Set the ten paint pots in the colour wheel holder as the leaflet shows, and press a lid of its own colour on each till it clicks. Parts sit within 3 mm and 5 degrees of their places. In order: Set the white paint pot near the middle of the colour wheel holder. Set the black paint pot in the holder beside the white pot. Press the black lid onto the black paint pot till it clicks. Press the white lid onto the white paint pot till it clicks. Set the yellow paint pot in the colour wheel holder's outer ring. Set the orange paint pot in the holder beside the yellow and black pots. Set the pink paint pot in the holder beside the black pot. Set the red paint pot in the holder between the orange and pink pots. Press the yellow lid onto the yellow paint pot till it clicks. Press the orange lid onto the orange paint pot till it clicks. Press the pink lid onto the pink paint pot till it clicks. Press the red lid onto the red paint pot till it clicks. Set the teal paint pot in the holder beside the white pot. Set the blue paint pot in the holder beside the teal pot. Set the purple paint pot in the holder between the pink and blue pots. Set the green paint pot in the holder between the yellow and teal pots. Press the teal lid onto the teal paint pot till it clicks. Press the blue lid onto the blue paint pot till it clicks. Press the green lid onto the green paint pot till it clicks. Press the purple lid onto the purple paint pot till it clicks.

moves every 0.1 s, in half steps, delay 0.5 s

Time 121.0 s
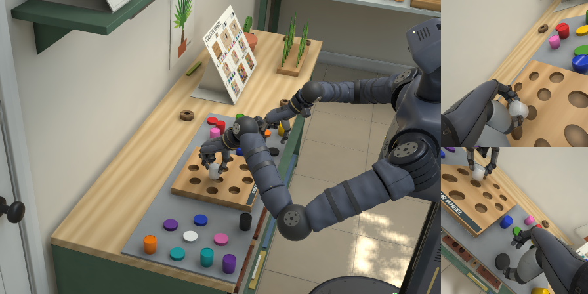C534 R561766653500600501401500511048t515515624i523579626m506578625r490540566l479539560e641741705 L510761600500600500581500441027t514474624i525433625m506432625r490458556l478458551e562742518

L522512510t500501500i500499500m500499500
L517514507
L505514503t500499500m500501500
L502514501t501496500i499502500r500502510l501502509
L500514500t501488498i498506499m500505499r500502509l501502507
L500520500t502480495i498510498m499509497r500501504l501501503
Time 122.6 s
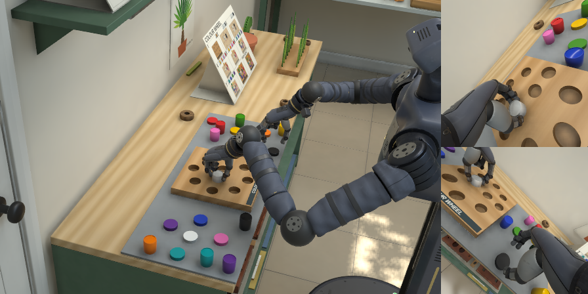C534 R561766653500600501401500511048t515515624i523579626m506578625r490540566l479539560e641741706 L513769602500600500581500441029t515475625i524432626m506431625r490459559l479460554e565746517

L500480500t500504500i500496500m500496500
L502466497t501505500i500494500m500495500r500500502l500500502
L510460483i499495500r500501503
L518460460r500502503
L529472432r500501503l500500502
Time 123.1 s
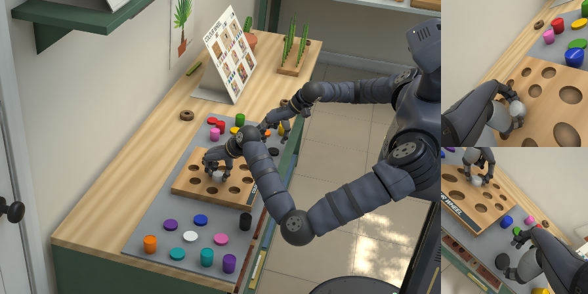C534 R561766653500600501401500511048t515515624i523579626m506578625r490540566l479539560e641741706 L513769602500600500581500441033t514478625i525430626m506429625r491459560l479460554e565746518

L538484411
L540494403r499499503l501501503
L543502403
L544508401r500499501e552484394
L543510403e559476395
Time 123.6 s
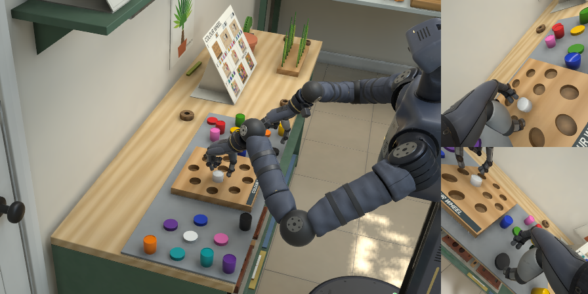C534 R561766653500600500401500511048t515515624i523579626m506578625r490540566l479539560e641741705 L516760596499600500581501441044t515483625i524423626m506424626r491461563l478460556e564744514

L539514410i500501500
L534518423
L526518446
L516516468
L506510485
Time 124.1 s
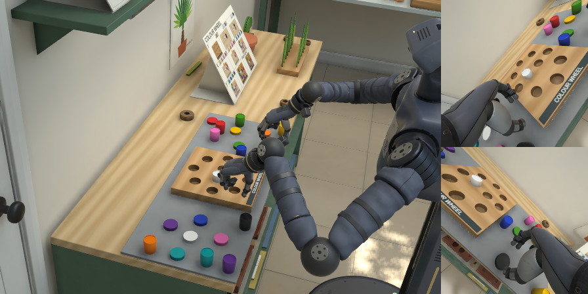C534 R561766653500600500401500511048t515515624i523579626m506578625r490540566l479539560e641741706 L527760569499600500581501441044t515483625i524423626m506424626r490460566l479461560e575742489

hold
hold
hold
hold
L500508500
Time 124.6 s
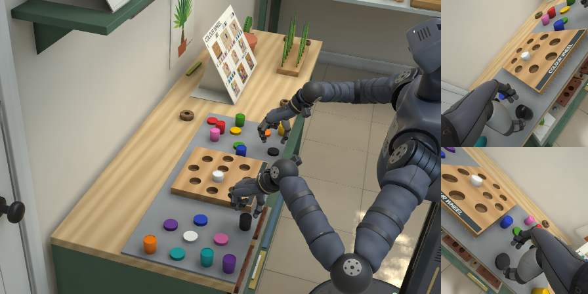C534 R561766653500600500401500511048t515515624i523579626m506578625r490540566l479539560e641741705 L534764553499600500581501441044t515483625i524424626m506424626r490460566l479461560e588736469

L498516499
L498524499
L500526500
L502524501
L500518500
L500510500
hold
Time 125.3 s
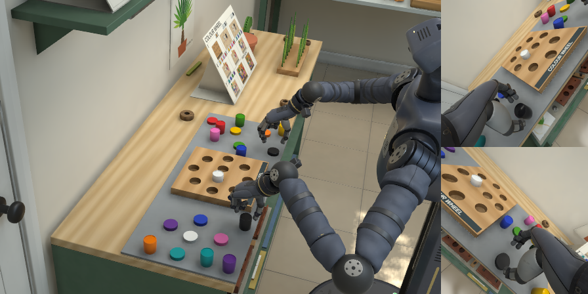C534 R561766653500600501401500511048t515515624i523579626m506578625r490540566l479539560e641741705 L534766553499600500581501441044t515483625i524424626m506424626r490460566l479461560e589736469

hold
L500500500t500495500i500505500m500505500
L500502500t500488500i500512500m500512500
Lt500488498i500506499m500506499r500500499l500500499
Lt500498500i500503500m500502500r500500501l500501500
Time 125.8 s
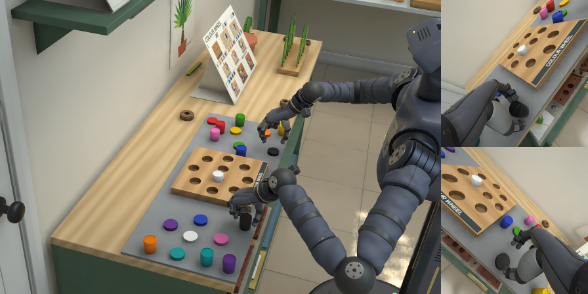C534 R561766653500600501401500511048t515515624i523579626m506578625r490540566l479539560e641741705 L534771553500600500581500441044t515483625i524424626m506424626r490460566l479461560e591738469

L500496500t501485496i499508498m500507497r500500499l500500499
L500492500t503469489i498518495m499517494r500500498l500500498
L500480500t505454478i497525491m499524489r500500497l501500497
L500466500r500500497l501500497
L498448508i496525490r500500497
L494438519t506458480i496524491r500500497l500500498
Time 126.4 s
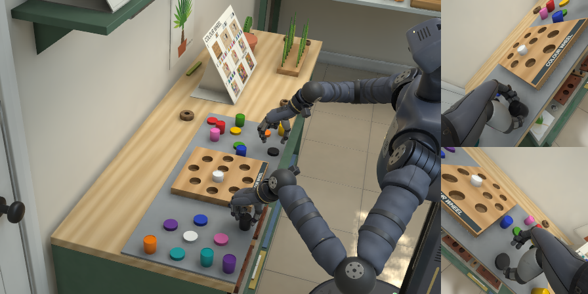C534 R561766653500600501401500511048t515515624i523579626m506578625r490540566l479539560e641741705 L534771553500600500581500441031t515476625i524430626m506430626r490460565l479461559e591738469

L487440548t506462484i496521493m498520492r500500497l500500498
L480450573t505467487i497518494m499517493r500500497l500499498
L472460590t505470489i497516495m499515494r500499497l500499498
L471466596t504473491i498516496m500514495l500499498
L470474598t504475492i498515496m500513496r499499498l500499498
